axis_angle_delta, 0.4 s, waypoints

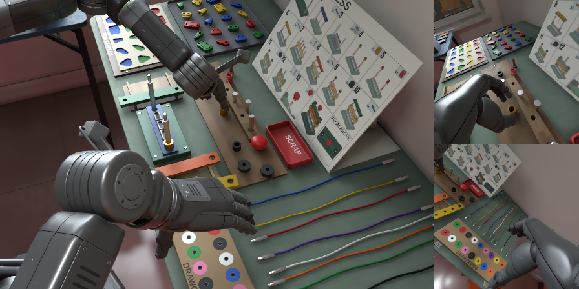R 438 -256 246, 0 0 -100, 97 25 0, 96, tips 15 -12 123, 21 106 124, 4 106 125, -13 107 122, -28 104 102. L 606 196 53, 37 0 -93, 0 -100 0, 31, tips 14 -24 124, 23 -70 126, 6 -70 125, -10 -40 66, -21 -39 60. Camera 377 -574 784, 18 64 -74, 96 -28 -1

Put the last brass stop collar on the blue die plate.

right position: 0.0 0.0 0.0; rotation: -1.00 0.07 0.04 0.1
left position: 0.1 0.0 -2.7; gripper: 3.1; thumb: 0.0 0.0 0.0; index: 0.0 0.1 0.0; middle: 0.0 0.0 0.0; ring: 0.0 0.0 0.0; little: 0.0 0.0 0.0
